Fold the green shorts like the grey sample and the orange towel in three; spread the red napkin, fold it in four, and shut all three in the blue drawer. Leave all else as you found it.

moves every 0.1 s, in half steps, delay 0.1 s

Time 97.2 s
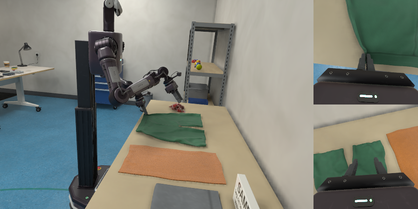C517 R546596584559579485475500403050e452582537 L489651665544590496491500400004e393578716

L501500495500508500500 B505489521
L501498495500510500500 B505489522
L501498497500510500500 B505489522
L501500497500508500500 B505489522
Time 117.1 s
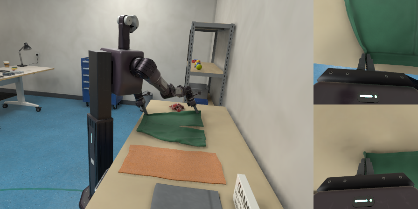C517 R597645680552585497494501400004e524586605 L489651665543590496491500400004e385609660

hold
hold
hold
R499498498500500500500
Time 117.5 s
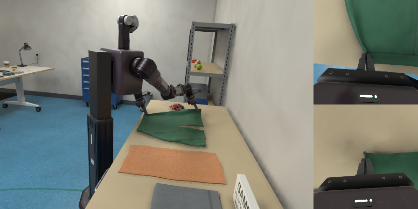C517 R597643679552585497494500400004e525587603 L489651665543590496491500400004e385609660

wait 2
R500498496
hold
R500496496
R498484489 L499494494500498500500
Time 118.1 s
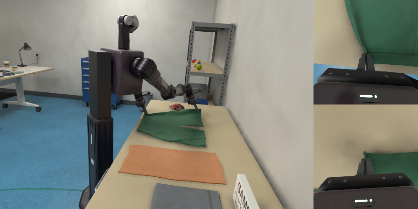C517 R597643679552585497494500400004e525587603 L489651665544590496491500400004e385609660

R497468479501498497500 L499486491501496497500
R495460473500496496500 L498480489501494497500
R495460473 L497480488501494497500
R495460475501498497500 L498480489501494497500e506504503
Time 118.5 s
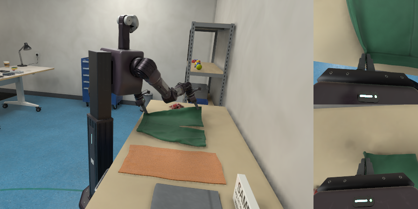C517 R596636675554584498496501400004e527591597 L489648663545589498494500400004e385609659

R495460475500496496500 L497482490499494498500e505502513
R496460474 L497482490499494498500e504498519
R495458475498498497500 L498480489501496497500e504496519
R495460475500496496500 L498482489502496499500e505498516
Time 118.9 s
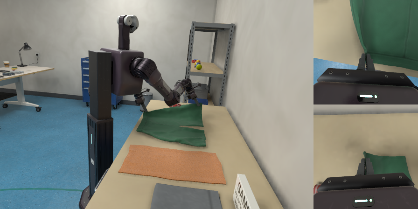C517 R595627670556583499498500400004e531594590 L488644661547589499499500400004e384608660

R495460475 L498482489499494498500e506498518
R496460474501498497500 L498482489499494498500e506498518
R495460475500496496500 L497482490501494497500e507500517
R495460475 L497482490501494497500e510500517
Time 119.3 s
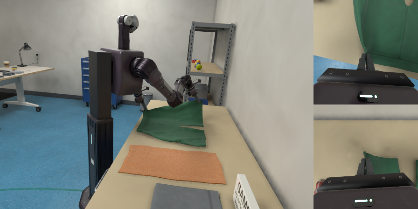C517 R594619665558581501500501400004e535593584 L488640660548588501503500400004e385607664

R495460475499498498500 L497482488501494497500e513500518
R496458477500496496500 L498480489501494497500e518502519
R496460477 L497482490e524504516
R497474483 L496490493500498500500e519504512
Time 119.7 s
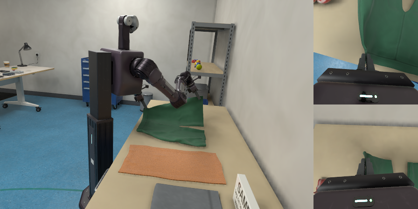C517 R593610660560580502503500400004e540592578 L488636658550587504507500400004e387607668

R498490492 Le510502506
L499500498
hold
hold
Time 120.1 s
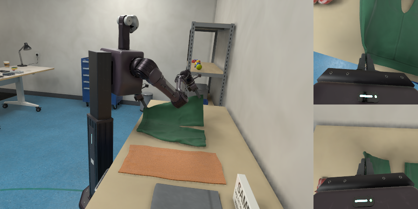C517 R593608659560580502503500400004e541591577 L488635657549587504508500400004e389608669

hold
hold
hold
R500500500 L498500497500498500500
hold
R499498498
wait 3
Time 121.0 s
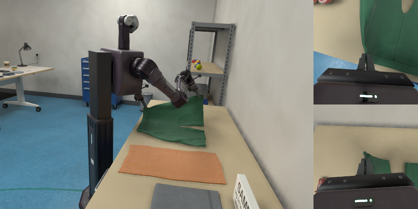C517 R593608659560580502503500400004e541591577 L488635657549587504509500400004e389608669

B498499498
B490496489
B477490475
B464485461
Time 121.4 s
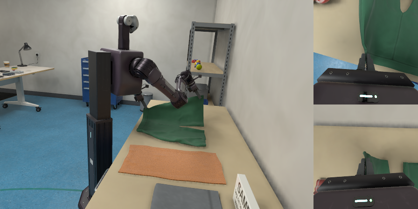C517 R593609654560580500501500400004e540591574 L488635654549587503507500400004e389608668

R495492484502498499500 L495496487 B454482451
B448480444
B446479441
B448479443
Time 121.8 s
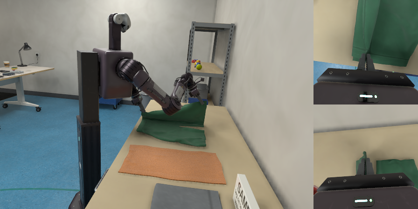C517 R589608608560580492486500401004e526591541 L485635625549587496491500400004e389608657

B452481448
B460485456
B472489468
B485493483
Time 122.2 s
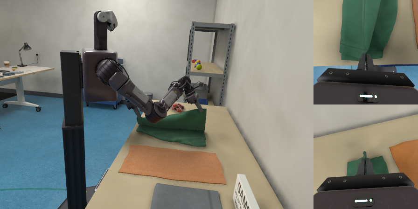C517 R578608567558580483471501404004e505592509 L478635599548587489476501403004e389608645

hold
hold
hold
R496496498
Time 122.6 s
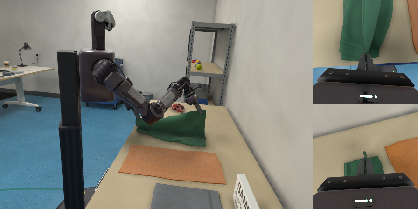C517 R578608564557580482470500405004e500592504 L478635598548587487474500403004e389608643

hold
hold
hold
hold
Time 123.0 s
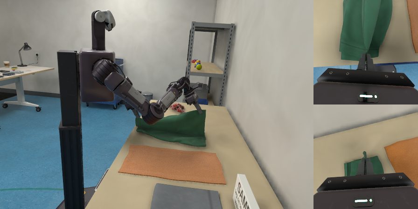C517 R577608563558580482469500405004e500591504 L477635597548587487474500403004e389608643

hold
hold
hold
hold
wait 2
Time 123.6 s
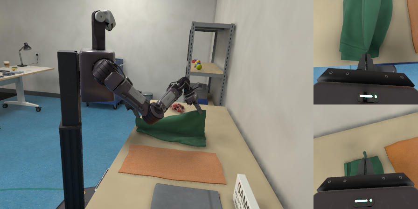C517 R577608563557580482469500405004e500592504 L478635597548587487474500403004e389608643

hold
Re491510501
hold
Re488514500
hold
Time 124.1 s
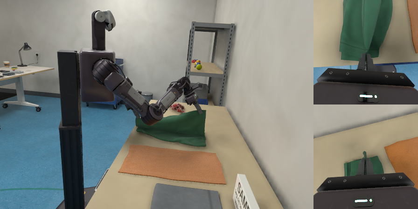C517 R577608563558580482469500405004e499593503 L478635597548587487474500403004e389608643

Re491510505
hold
Re492508507
hold
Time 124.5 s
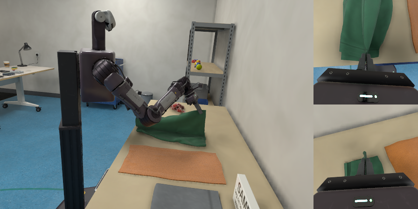C517 R577608564557580482469500405004e497595503 L478635597548587487474500403004e389608643

R497504495503500501500 L498502497503500501500
R496516486512498500500 L498506492511496498500e505508485
R497526479516496500500 L499510487517494497500e498514469
R495530475518496499500 L497510483518494499500e509504495
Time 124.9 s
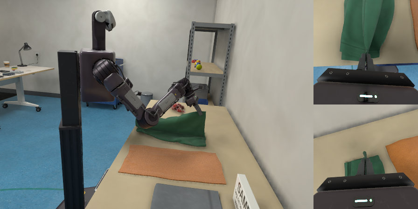C517 R577611562557581487471505405004e494598503 L478636597549587493476505403004e390609642

R494530478520496498500 L496510486518494499500e524494525
R496532481518494499500 L498512489518494499500e535494533
R495532484519494501500 L498512489520494498500e540498525
R495532484519496501500e454530501 L498510489520494498500
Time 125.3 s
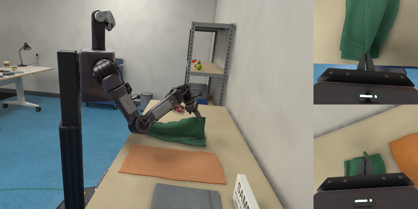C517 R576618557558582501475519405004e484606499 L478639594550587507481519404004e394608644

R495532484518496499500e457524502 L497512490517496497500
R494532482521496499500e454522509 L497512488515496498500
R495534487521496499500e454522516 L498512489518494499500
R497534488516496500500e458518520 L497512490516496500500
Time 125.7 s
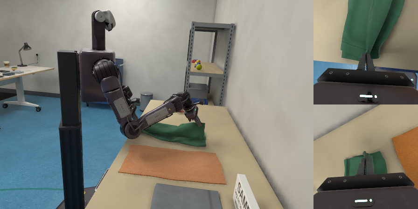C517 R575625554558580515477533408004e474612500 L478641591550584521485532407004e402610645

R497536488516496500500e462514522 L497510490515498498500
R496536489516496500500 L498512489515500498500e528506488
R496538489516496500500 L499512491516500500500e530504492
R497538490516498500500 L498512492516500500500e527504491
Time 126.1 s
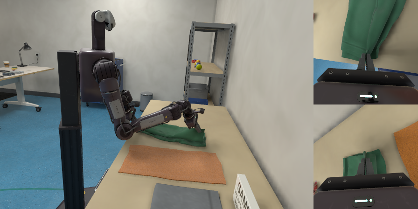C517 R575634551557578527480544413004e464616504 L477644589551580532487544411004e407612641

R495538491516498500500 L498512489515500498500e535500496
R496538493516496500500e484502516 L500512488515500498500e551490512
R498540492516496500500e492502514 L498510489516500500500e571480526
R499540494517496502500e495500515 L499512491516498500500e588468532
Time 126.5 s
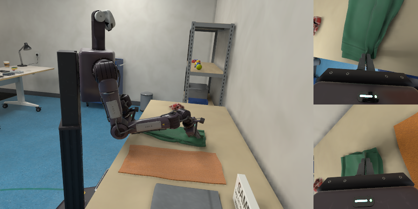C517 R575643549556574537482555418004e459617509 L477647587551575542487555417004e416612641

R495534496514498501500 L499512498513498499500e582464529
R496516498509498499500 Le542476517
R497502499 L495502503
R498496501500500500500
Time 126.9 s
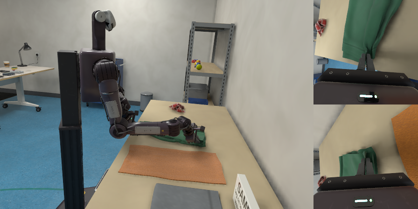C517 R574649549555570545484562423004e457617511 L478649587551571548488561422004e431605646

R497498499 L497500499
hold
R500488504497500499500 L500496500497500499500
R501468513490502499500 L499490503491500501500
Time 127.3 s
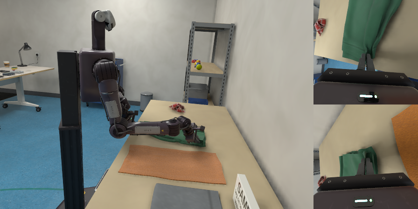C517 R574649549555571544483561423004e457617511 L478649587551571548488561422004e431605646

R501454521486504499500 L501488506487500501500
R501452525486504499500 L501486506487502501500
R502454527487502501500 L502486508488502500500
R504454526487502501500 L502486508487500501500
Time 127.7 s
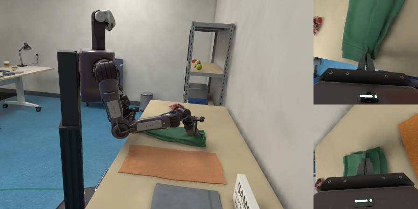C517 R575639553556575536481553417004e459616510 L478646588551576540487553416004e428604650

R504454526486504499500 L502484508487500501500
R502456527486504499500 L501486509487500501500
R502456527487502498500 L501486509487500501500
R503456528487502498500 L503486510488502500500
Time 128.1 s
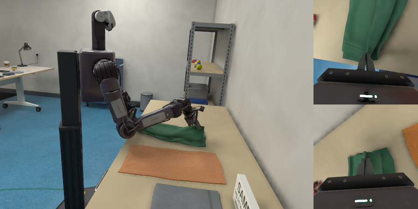C517 R576630560557578526479544413004e467615507 L479643590550580532487544411004e423601655

R503458528487502501500 L503486510488502500500
R504460530487502501500 L502486511487500501500
R504462530486502499500 L503486512488500500500
R502462531485498497500 L503486512490500499500
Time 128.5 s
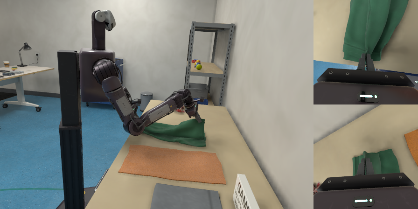C517 R577621566557580517478535409004e477610506 L480640592550583524486535407004e416599659

R503462533486494496500 L503486512493500500500
R504460535488494495500 L502488515493500500500
R505462536486494496500 L502488515493500500500
R504462539486494496500 L503486517493500500500
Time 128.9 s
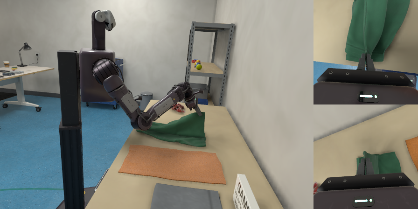C517 R579613574559580510482525405004e486604508 L481637596550585518486529405004e409597662

R504464539486494496500 L504486519493500500500
R506464538486494496500 L504488519493500500500
R505464541489494497500 L505486516493502500500
R504466542489494497500 L506486518493502500500
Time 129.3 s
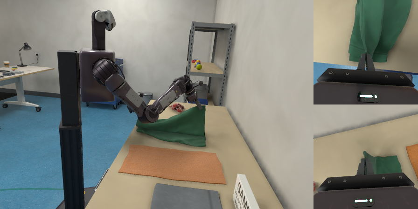C517 R580605583561579504487515402004e494597514 L482635600550586513485523404004e397597660

R505466541486494496500 L505488520493500500500
R506466543486492496500 L503486521495498499500
R505468541488494495500 L505486520496500500500
R506472538488494495500 L507488519496500500500e449540377
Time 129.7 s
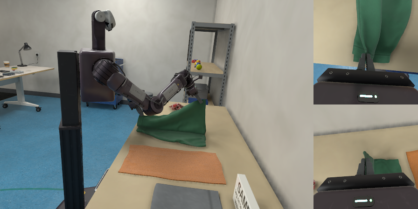C517 R582598593563578499492505400004e500588522 L484632605550586508485518403004e382602649

R506476534491494496500 L504492519496500500500e464538359
R501486518495498499500 L500496512e485522407
R499494503
R499498498
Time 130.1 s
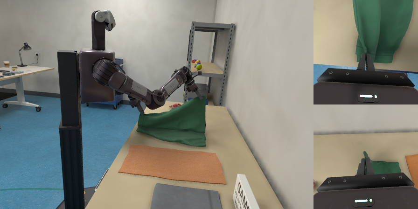C517 R583594599564577496494499400004e502580528 L484631608549587505485515402004e373608623

L499498498500498500500
hold
hold
hold
